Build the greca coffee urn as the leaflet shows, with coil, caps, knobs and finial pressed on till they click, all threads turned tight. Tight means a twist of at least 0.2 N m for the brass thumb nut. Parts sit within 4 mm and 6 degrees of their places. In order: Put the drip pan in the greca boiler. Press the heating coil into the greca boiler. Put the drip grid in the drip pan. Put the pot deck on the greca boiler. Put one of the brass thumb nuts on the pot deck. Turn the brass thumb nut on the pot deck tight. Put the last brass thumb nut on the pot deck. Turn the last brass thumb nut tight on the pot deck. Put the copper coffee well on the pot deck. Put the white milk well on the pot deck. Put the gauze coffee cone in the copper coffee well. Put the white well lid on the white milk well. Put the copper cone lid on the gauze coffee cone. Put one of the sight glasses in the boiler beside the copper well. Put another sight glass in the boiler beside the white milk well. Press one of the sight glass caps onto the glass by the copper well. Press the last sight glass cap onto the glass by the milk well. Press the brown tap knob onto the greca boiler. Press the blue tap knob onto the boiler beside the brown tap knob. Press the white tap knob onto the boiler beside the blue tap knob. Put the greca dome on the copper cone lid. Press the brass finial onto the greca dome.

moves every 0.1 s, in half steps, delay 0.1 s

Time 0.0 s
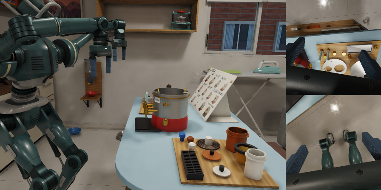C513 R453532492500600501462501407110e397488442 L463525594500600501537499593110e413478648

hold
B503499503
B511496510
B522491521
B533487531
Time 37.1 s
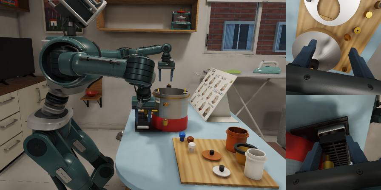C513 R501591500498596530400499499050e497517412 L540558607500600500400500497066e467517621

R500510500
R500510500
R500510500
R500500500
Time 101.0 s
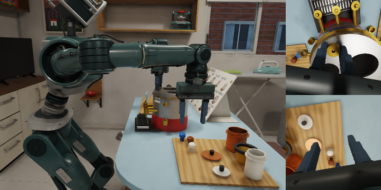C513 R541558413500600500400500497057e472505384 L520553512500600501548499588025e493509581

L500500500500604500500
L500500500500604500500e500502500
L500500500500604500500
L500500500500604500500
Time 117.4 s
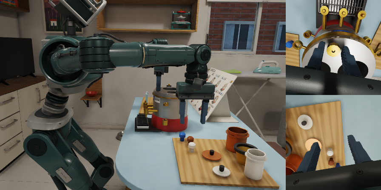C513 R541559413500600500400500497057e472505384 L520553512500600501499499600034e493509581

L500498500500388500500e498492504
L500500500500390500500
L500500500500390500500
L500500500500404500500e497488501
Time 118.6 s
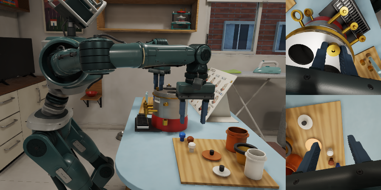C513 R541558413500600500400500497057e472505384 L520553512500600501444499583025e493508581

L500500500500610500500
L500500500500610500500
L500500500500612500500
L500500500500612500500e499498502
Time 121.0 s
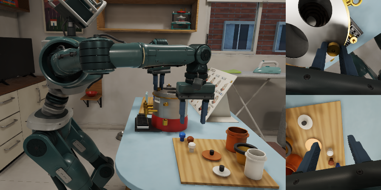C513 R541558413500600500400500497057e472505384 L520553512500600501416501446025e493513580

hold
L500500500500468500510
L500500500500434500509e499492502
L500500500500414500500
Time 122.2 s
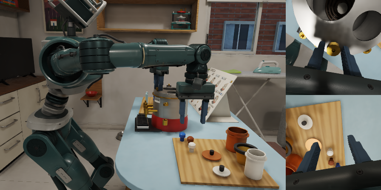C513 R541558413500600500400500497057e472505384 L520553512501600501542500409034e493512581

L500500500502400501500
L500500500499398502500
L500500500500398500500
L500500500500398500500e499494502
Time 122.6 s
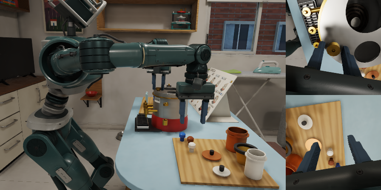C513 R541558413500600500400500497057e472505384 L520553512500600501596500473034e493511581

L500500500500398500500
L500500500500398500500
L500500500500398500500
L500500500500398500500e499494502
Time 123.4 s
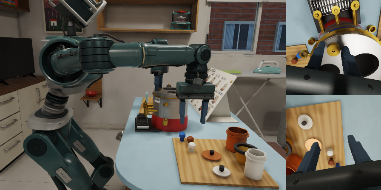C513 R541558413500600500400500497057e472505384 L520553512501600501534499594034e493510581

L500500500500546500500
L500500500500584500500
L500500500500598500500
L500500500500602500494
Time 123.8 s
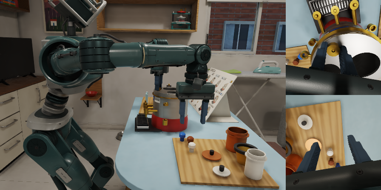C513 R541558413500600500400500497057e472505384 L520553512500600501552499585025e493510581

L500500500500602500500e499500502
L500500500500602500500
L500500500498602499500
L500500500498604499500
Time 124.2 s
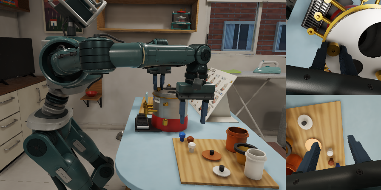C513 R541559413500600500400500497057e472505384 L520553512500600501597500526025e493510580

L500500500500604500500e499498502
L500500500500602500500
L500500500500602500500
L500500500500600500500
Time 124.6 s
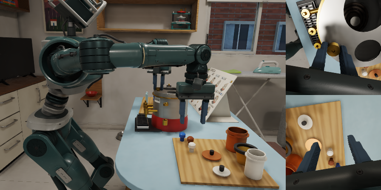C513 R541558413500600500400500497057e472505384 L520553512500600501587500451025e493511581

L498500499500602500500
L498500499500604500500e499498502
L498500499500604500500
L498498499498600499500
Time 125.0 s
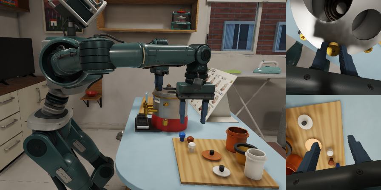C513 R541558413500600500400500497057e472505384 L520553512500600501529501404025e493512580

L498498499498600499500
L498498499500592500500
L500498500500576500500
L500500500500546500500
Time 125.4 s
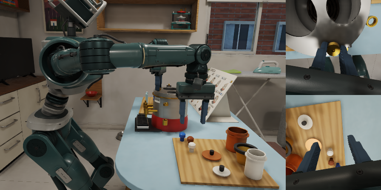C513 R541558413500600500400500497057e472505384 L520553512500600501458501409024e493513580

L500500500500518500500
Le499492502
hold
hold
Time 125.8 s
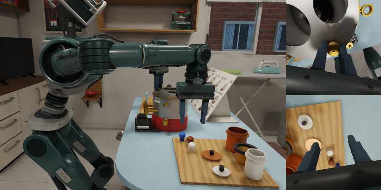C513 R541558413500600500400500497057e472505384 L520553512500600501440501420023e493512580

L500500500500510500500
L500500500500520500500
L500500500500524500500
L500500500500526500500
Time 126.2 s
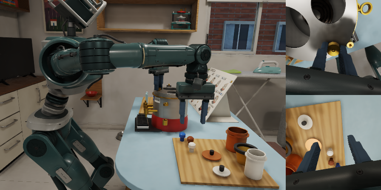C513 R541558413500600500400500497057e472505384 L520553512500600501435501424023e493512580

L500500500500526500500
L500500500500524500500
L500500500500516500500
hold
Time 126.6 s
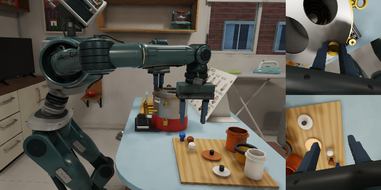C513 R541558413500600500400500497057e472505384 L520553512500600501423501436023e493512580

hold
L500500500500504500511
hold
hold
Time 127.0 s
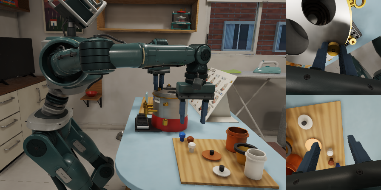C513 R541558413500600500400500497057e472505384 L520553512500600501421501438026e493513580

hold
L500496500
L500474504
L496454516500496500500
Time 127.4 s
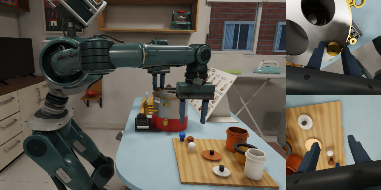C513 R541558413500600500400500497057e472505384 L520553512500600501421501439034e493512580

L489466557500478500500e480464555
L484492599498462499500e463474598
L480510622499454502500e451498612
L477516623499452502500e442508607
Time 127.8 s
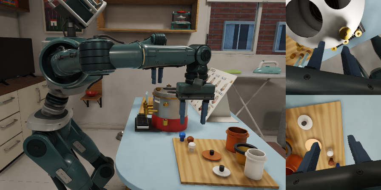C513 R541558413500600500400500497057e472505384 L518547524501600501431501428034e489507591

L477518623501450503500
L478516621502452501500
L480516622500452500500
L479516623500452500500
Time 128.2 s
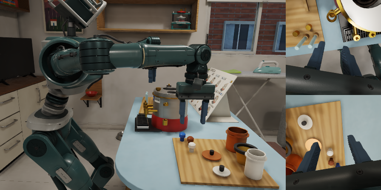C513 R541558413500600500400500497057e472505384 L513550550500600500461500408034e475510613

L480516622502452501500
L478516621502452501500e411506558
L477516623500452500500
L478516621500452500500
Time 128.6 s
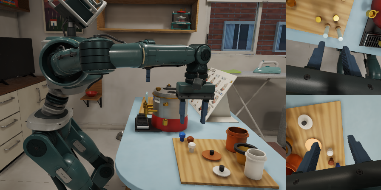C513 R541558413500600500400500497057e472505384 L508554577500600500497500400034e456513629

L481516620502452501500
L482514614502454501500
L484512590500464500500
L489508564500476500500
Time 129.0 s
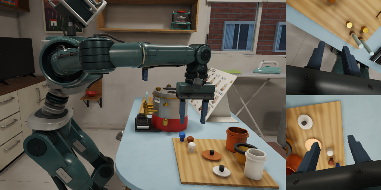C513 R541558413500600500400500497057e472505384 L504557602500600500532500405034e438514636

L495504533502488501500
hold
hold
hold
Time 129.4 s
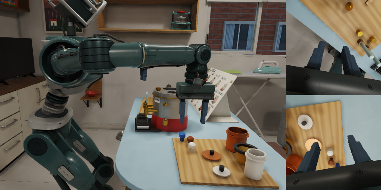C513 R541558413500600500400500497057e472505384 L502558611500600500543500410034e433515637

hold
B500500501
B499498508
B498493520
B496488535
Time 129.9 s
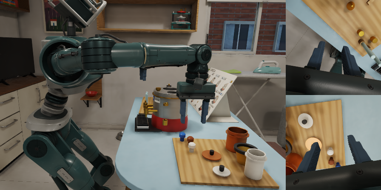C513 R542558415500600500400500495057e472505384 L500559612500600500544500410034e432515637

B494484548
B493481559
B493479566
B493477572
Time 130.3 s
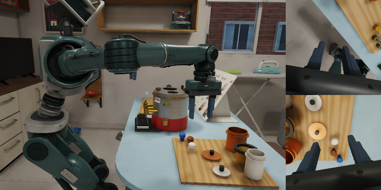C513 R552558429500600500402500480057e486505387 L480559617500600500558500418034e412515632

B493477573
B492477572
B493479565
B494481558
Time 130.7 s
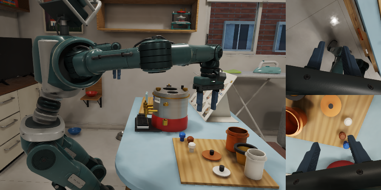C513 R563558451500600500409500459057e508505396 L452558619500600500574500433034e381515619

L500500500 B495485548
B496489535
B497493521
hold
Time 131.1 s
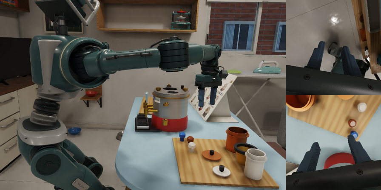C513 R567558465500600500415500447057e521505404 L435558617500600500582500443034e363515606

hold
hold
hold
hold
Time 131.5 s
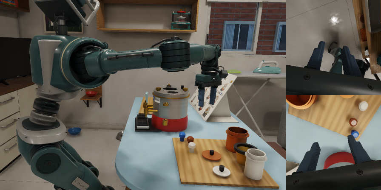C513 R567558465500600500415500447057e522505405 L434558617500600500583500444034e361515605

R521510488500500500530
R546520474500502500500
R571532461
R588538452500502500500
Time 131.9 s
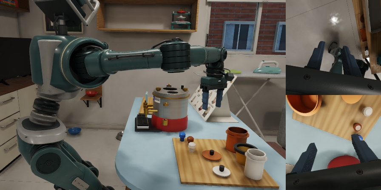C513 R574561462500600500415500448076e523506406 L434558617500600500583500444034e361515605

R596542447503504499500
R590544449
R565544463
R534542481498500499500
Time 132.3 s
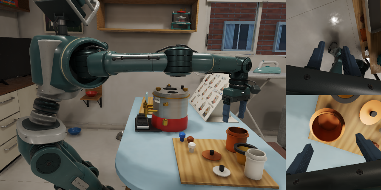C513 R593570451500600502414501449087e526510414 L434558617500600500583500444034e361515605

R514526494
hold
hold
hold
R500516500
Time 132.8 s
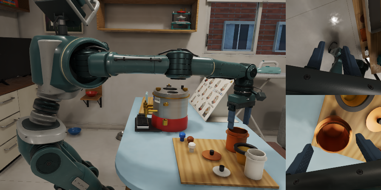C513 R596575450500600501414501449087e528513419 L434558617500600500583500444034e361515605

R500530500
R500534500
R500528500
R500516500
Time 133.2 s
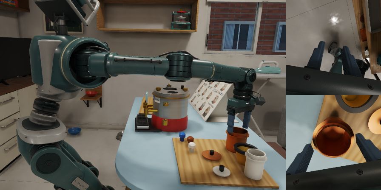C513 R596579450500600501414501449087e528515419 L434558617500600500583500444034e361515605

hold
hold
R500500500500500500483
hold
hold
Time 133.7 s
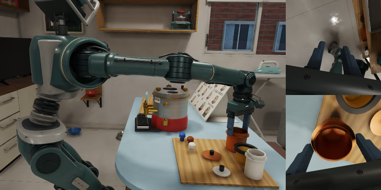C513 R596582450500600501414501449086e528516419 L434558617500600500583500444034e361515605

hold
hold
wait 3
R495474506
R491446513
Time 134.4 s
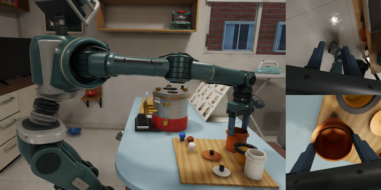C513 R597582450500600501414501449075e528516419 L434558617500600500583500444034e361515605

R485414522
R479394528
R475384532e492448494
R472386538e494448504
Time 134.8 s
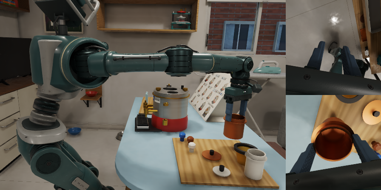C513 R593565454500600501414501449075e527509417 L434558617500600500583500444034e361515605

R465394547500502500500e494454508
R457404559e496460513
R447420572e495466515
R438436581e496470521
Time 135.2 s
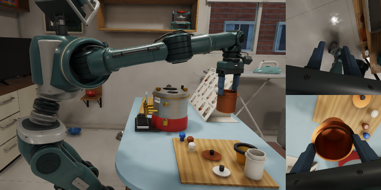C513 R585542464501600501413501450075e526499418 L434558617500600500583500444034e361515605

R434452588e498474526
R429466594e498478530
R429476594e501480538
R428480596e500482545
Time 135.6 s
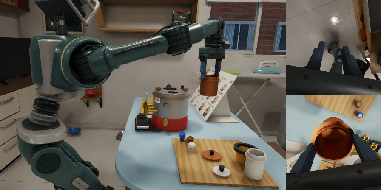C513 R571531483500600501413501450075e526493424 L434558617500600500583500444034e361515605

R428480596e497480550
R426482595
R426480595
R425482597
